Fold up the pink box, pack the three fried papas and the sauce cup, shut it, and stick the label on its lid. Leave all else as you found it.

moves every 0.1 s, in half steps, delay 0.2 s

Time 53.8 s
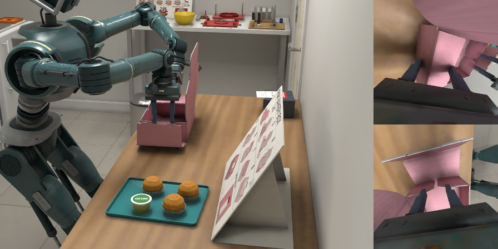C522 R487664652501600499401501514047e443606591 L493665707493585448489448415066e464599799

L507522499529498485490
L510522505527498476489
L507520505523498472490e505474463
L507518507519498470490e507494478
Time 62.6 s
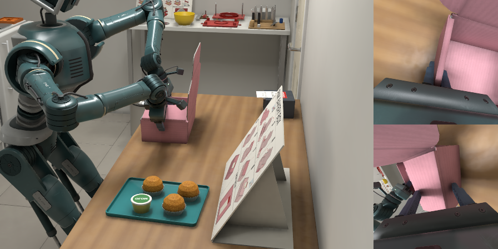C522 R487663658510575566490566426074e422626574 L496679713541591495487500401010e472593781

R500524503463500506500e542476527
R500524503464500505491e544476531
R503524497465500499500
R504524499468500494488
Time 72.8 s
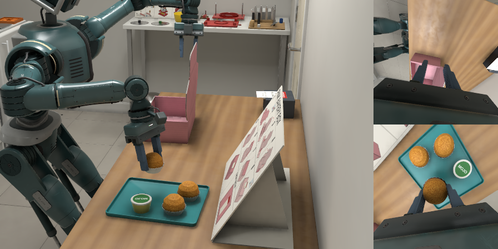C522 R481661565517598487440500420050e398612565 L507631742496597474599501486040e454585805

hold
R500500506
R505496536500494500500
R510494571500486500500
R512492591500484500500 L500500500
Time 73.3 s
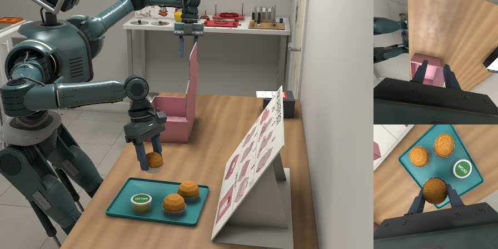C522 R482661566517598487440500420050e398612565 L507631742496597474599501486040e454585805

R510492598500482500500
R511492600500482500500e535488509
R513490601501482501500e545480514
R513490601501482501500
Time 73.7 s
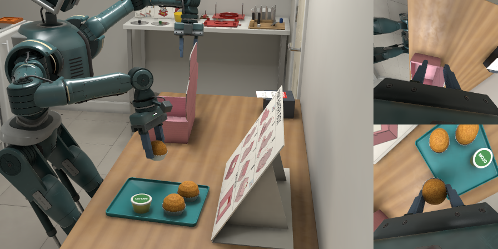C522 R484659586519598489451500413050e405611567 L507631742496597474599501486040e454585805

R513492601500480500500
R513492601500480500500
R511492600501482501500
R511492603503482500500
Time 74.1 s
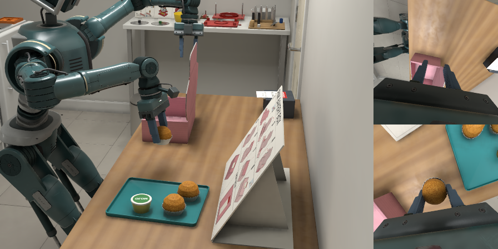C522 R487658606520598491462499407050e413608570 L507631742496597474599501486040e454585805

R513492601501482499500
R511490600500482500500e563484543
R511490600500482500500e561482547
R514492600501484499500e561486553
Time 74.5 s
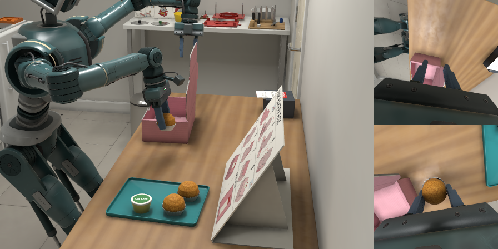C522 R490656631520598495477500403050e430605580 L507631742496597474599501486040e454585805

R517496600501488499500e560490559
R518498599e560488567
R521498599
R523498598500500500500
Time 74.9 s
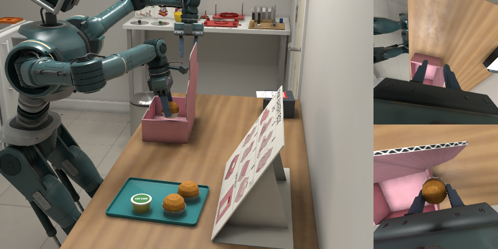C522 R493654650521598497487500401050e441603589 L507631742496597474599501486040e454585805

R521500599
R520506597
R519516590
R515546565
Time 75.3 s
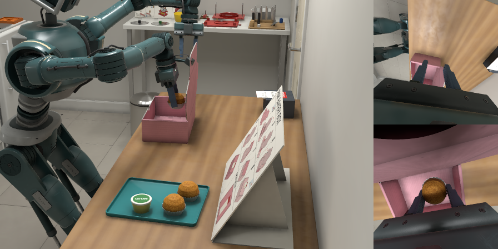C522 R498654672521598497487500401050e453601607 L507631742496597474599501486040e454585805

R508576536
R503588513
R500584503
R499564499
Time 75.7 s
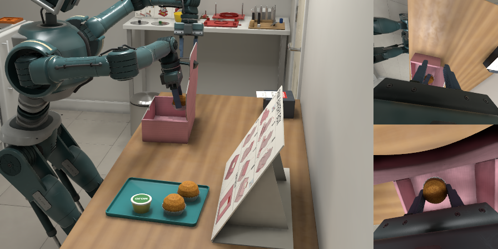C522 R501664687521598497487500401050e459606620 L507631742496597474599501486040e454585805

R499542499500500500518
R500520500
hold
hold
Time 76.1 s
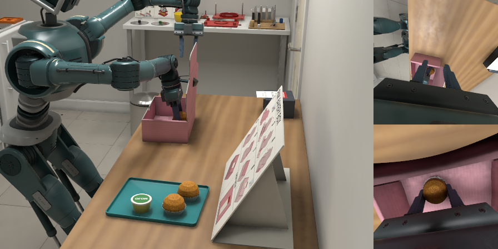C522 R501678687521598497487500401053e460614621 L507631742496597474599501486040e454585805

hold
hold
R499464499
R500426497
R499406496
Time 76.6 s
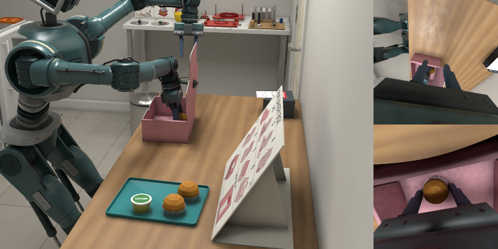C522 R501678687521598497487500401068e460612621 L507631742496597474599501486040e454585805

R495408486500500500508
R486436454
R476468419
R472490402
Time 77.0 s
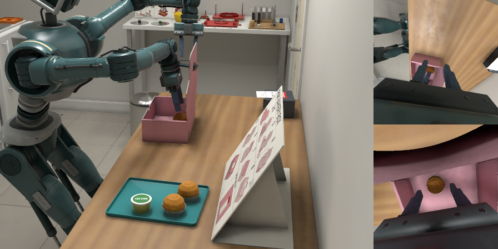C522 R500661686521598497487500401070e458605619 L507631742496597474599501486040e454585805

R472500399e450496411
R469504399
R469502399
R473504398500504500500
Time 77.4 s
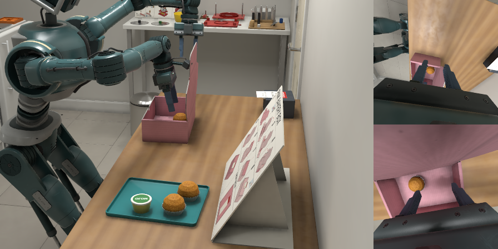C522 R495657666522598497487500401076e450603601 L507631742496597474599501486040e454585805

R479504398500508500500
R483506397500514503500
R485506396499518501500
R488506396499520501500
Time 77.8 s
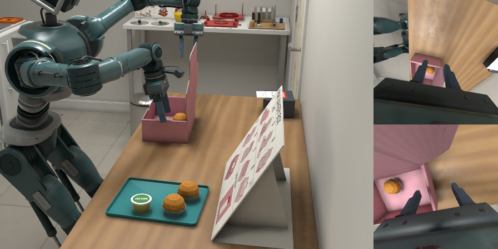C522 R489657644522598497485501401076e435605583 L507631742496597474599501486040e454585805

R488506396499522501500
R488506396500522500500e433506466
R486506394500520500500
R488504396500520500500
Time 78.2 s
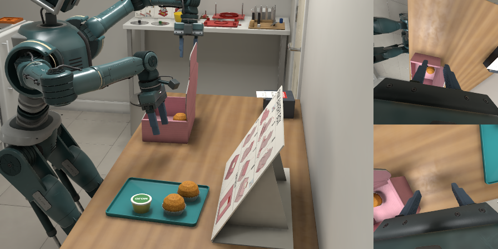C522 R485659621520598494470500405076e420608573 L507631742496597474599501486040e454585805

R489506395500520500500
R489506395497520500500
R486506394497520500500
R488504396500520500500
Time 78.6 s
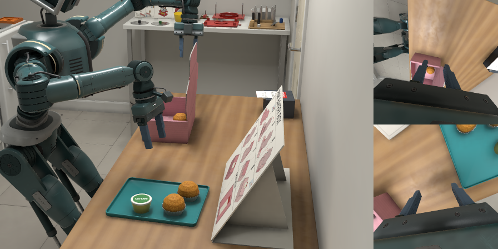C522 R482660594519598491454501411076e403611566 L507631742496597474599501486040e453585805

R488504396500520500500
R488506396500520500500
R488506396499520499500
R488506396497520500500
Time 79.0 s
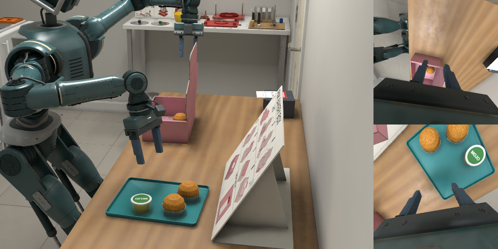C522 R479661574517598488443500418076e397613565 L507631742496597474599501486040e453585805

R489504400499520501500e496496501
R491504417500516500500e497494500
R493502442499512499500
R495502467
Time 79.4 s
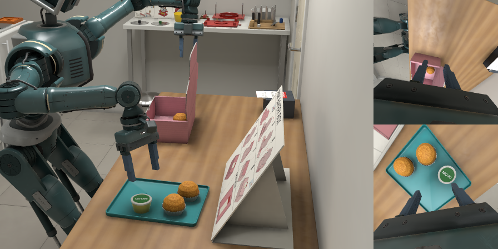C522 R476663551515598486431500428076e394613565 L507631742496597474599501486040e453585805

R498500486
hold
R500500500500502500500
hold
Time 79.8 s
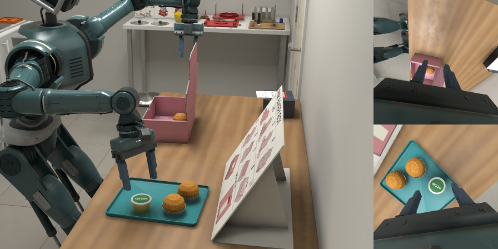C522 R475663543515598485427500432076e393613565 L507631742496597474599501486040e454585805

hold
hold
R503538503
R501572504
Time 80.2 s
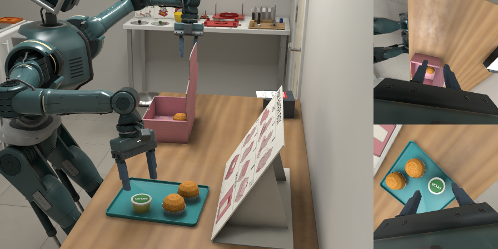C522 R475663543514598485426500432076e394613565 L507631742496597474599501486040e454585805

R500574503
R500556500
R500530500
hold
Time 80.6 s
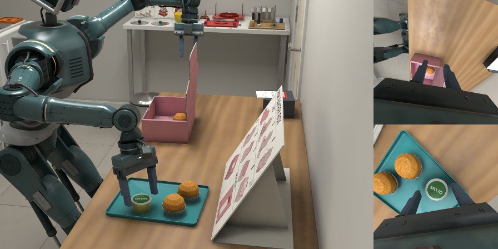C522 R475676543514598485426500432076e394615565 L507631742496597474599501486040e454585805

hold
R500500500500500500476
hold
hold
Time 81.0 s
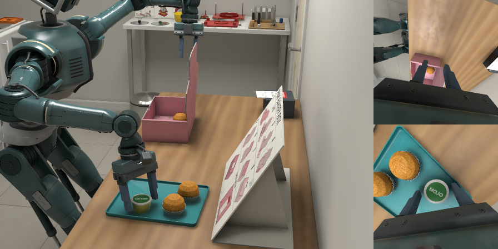C522 R475678543514598485426500432071e394616565 L507631742496597474599501486040e454585805

hold
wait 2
R500496500
R500484500
R500466500
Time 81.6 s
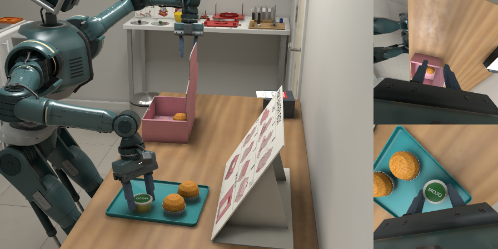C522 R475678543514598485426500432054e394616565 L507631742496597474599501486040e454585805

R500446500
R500434500
R500440500
R500452500
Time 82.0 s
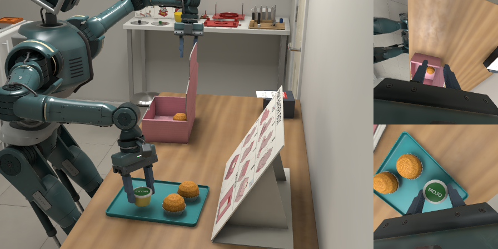C522 R475671543515598485426500432054e394615565 L507631742496597474599501486040e454585805

R500468500
R500486500
hold
hold
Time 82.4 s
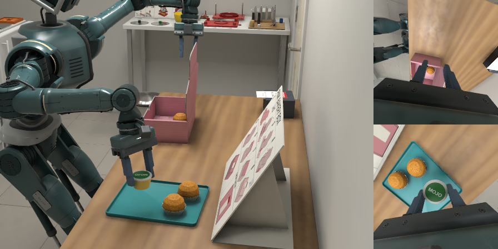C522 R475661543514598485426500432054e394613565 L507631742496597474599501486040e454585805

hold
R506498537500492500500
R511494576500486500500
R510492595500482500500
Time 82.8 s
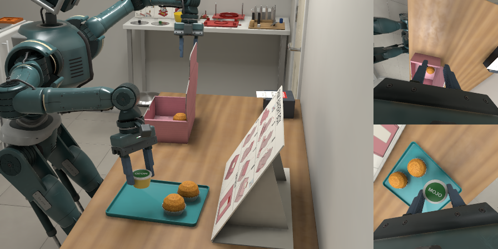C522 R476660546515598485428500431054e394613565 L507631742496597474599501486040e454585805

R511494600500480500500e508490503
R513496601500480500500
R514494603500480500500
R511494603501480501500
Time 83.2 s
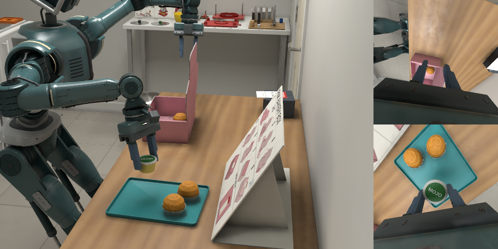C522 R479659568517598487439500421054e395612565 L507632742496597474599501486040e453585805

R511494603501480501500
R513494601501480501500
R513494601500480500500
R513494601500480500500
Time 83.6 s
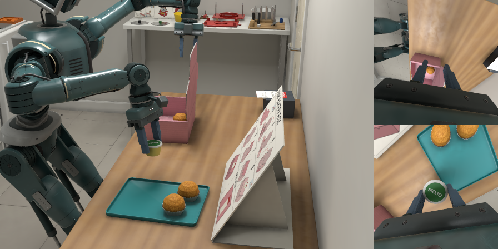C522 R482657590518598489451500413054e403611566 L507631742496597474599501486040e453585805

R513494601500480500500e554484519
R514494603503480500500e559482525
R513494601503480500500e561482529
R513494601500482500500
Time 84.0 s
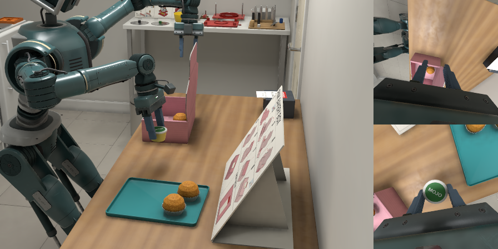C522 R485656613520598492465500406054e415607571 L507631742496597474599501486040e454585805

R513494601500480500500
R513494601500480500500
R514494600501482499500
R520496600501486499500
